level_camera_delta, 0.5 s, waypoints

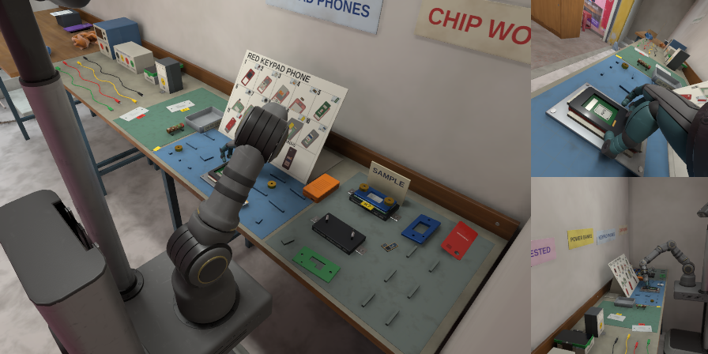R -100 682 889, -23 95 -21, -70 -1 71, 35, tips 13 7 94, 13 73 95, 6 37 58. Base. Camera 704, 1 63 78, 100 -1 0

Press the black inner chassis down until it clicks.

R504478504500500500501t500499499i500500500m500500503 B500500500
